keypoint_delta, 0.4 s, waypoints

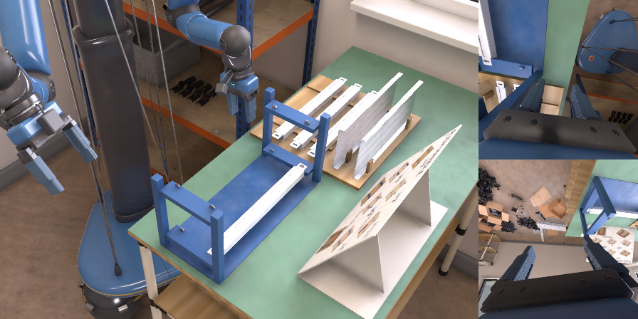R -300 705 721, 51 80 -30, 37 11 92, 94. L 15 939 1191, 9 100 -5, -76 10 64, 52. Camera 1070, 1 68 73, 100 -1 0

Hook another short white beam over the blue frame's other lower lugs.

R500500500500501499501501499 L635498603480496507481507506
